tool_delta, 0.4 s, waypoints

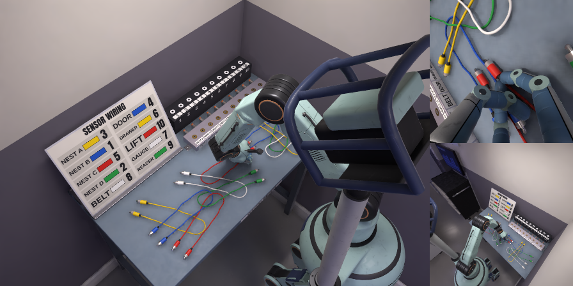R 137 1224 865, 43 77 47, -51 64 -57, 13, tips 0 28 103, 8 2 143, -7 3 143. Base. Camera 1240, 0 80 60, 100 0 0

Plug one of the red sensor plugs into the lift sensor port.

R501500500500500500496t500500498i488498494m512498494 B501500500
